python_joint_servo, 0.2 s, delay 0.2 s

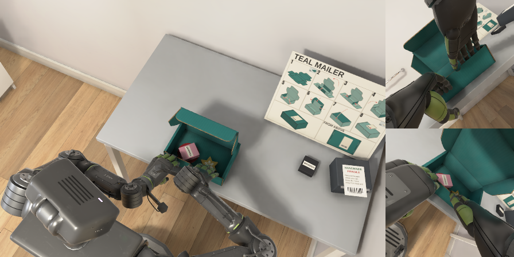R joints 55 39 -62 130 48 -106 69, 366 -130 864, -26 -9 -96, 96 6 -27, 30, tips 55 104 74, 26 143 97, 4 153 102, -18 145 97, -40 123 85. L joints 36 16 -79 126 -21 -98 71, 393 -23 841, 41 -5 -91, -90 8 -42, 46, tips 15 -16 125, 21 -77 125, 4 -77 125, -12 -78 121, -27 -80 109. Torso joints 373. Base. Camera -33 -336 2136, 42 23 -88, 50 -87 1
right.servo_j([0.956, 0.686, -1.091, 2.274, 0.841, -1.858, 1.201])
right.gripper.move(0.030)
right.move_thumb(0.055, 0.104, 0.074)
right.move_index(0.026, 0.143, 0.097)
right.move_middle(0.004, 0.153, 0.102)
right.move_ring(-0.018, 0.145, 0.097)
right.move_little(-0.040, 0.123, 0.085)
left.servo_j([0.624, 0.285, -1.371, 2.191, -0.372, -1.718, 1.234])
left.gripper.move(0.046)
left.move_thumb(0.015, -0.016, 0.125)
left.move_index(0.021, -0.077, 0.125)
left.move_middle(0.004, -0.077, 0.125)
left.move_ring(-0.012, -0.078, 0.121)
left.move_little(-0.027, -0.080, 0.109)
torso.move(0.373)
base.move(0.000, 0.000, 0.000)

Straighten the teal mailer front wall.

right.servo_j([1.033, 0.822, -1.098, 2.344, 0.888, -1.689, 1.039])
right.gripper.move(0.029)
right.move_index(0.027, 0.143, 0.097)
right.move_middle(0.004, 0.154, 0.101)
left.servo_j([0.642, 0.579, -1.346, 2.386, -0.269, -1.472, 1.215])
left.gripper.move(0.047)
left.move_index(0.021, -0.078, 0.125)
